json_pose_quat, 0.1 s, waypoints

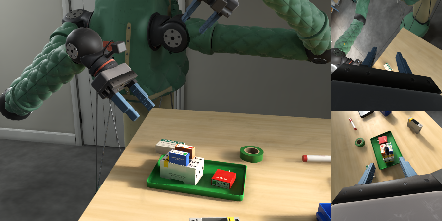R 726 404 158, 3 74 -68, 100 -3 0, 68. L 463 443 334, -8 -66 -75, -56 65 -51, 54. Camera 1417 758 449, -86 -36 -35, -39 92 0
{"right": {"position": [0.726, 0.404, 0.158], "rotation": [0.279, -0.658, -0.637, -0.291], "gripper": 0.068}, "left": {"position": [0.463, 0.443, 0.334], "rotation": [0.139, 0.264, -0.896, 0.328], "gripper": 0.054}}

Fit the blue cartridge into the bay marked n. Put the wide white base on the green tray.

{"done": true}
